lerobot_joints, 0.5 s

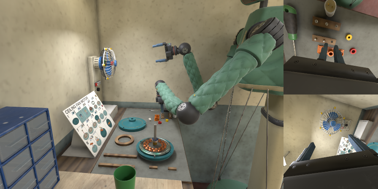R joints 19 -7 -28 134 -21 -76 78, 701 1 1346, 98 11 -17, -10 -42 -90, 110. L joints 41 22 -66 99 52 -99 77, 644 -27 897, -11 -1 -99, -19 98 1, 20. Torso joints 901. Base. Camera 402 1270 1403, 30 -92 -27, -95 -31 0
{"right_j1.pos": 18.8, "right_j2.pos": -6.5, "right_j3.pos": -27.5, "right_j4.pos": 134.2, "right_j5.pos": -21.4, "right_j6.pos": -75.7, "right_j7.pos": 78.3, "right_grip.pos": 100, "left_j1.pos": 41.1, "left_j2.pos": 22.0, "left_j3.pos": -66.0, "left_j4.pos": 99.5, "left_j5.pos": 51.6, "left_j6.pos": -98.8, "left_j7.pos": 76.6, "left_grip.pos": 19, "t1.pos": 900.6, "forward.pos": 0.0, "left.pos": 0.0, "turn_left.pos": 0.0}

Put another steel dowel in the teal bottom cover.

{"right_j1.pos": 18.7, "right_j2.pos": -6.5, "right_j3.pos": -27.6, "right_j4.pos": 134.2, "right_j5.pos": -21.4, "right_j6.pos": -75.6, "right_j7.pos": 78.3, "right_grip.pos": 100, "left_j1.pos": 40.8, "left_j2.pos": 19.6, "left_j3.pos": -65.9, "left_j4.pos": 97.3, "left_j5.pos": 50.2, "left_j6.pos": -98.0, "left_j7.pos": 80.2, "left_grip.pos": 19, "t1.pos": 901.0, "forward.pos": 0.0, "left.pos": -0.1, "turn_left.pos": 0.0}
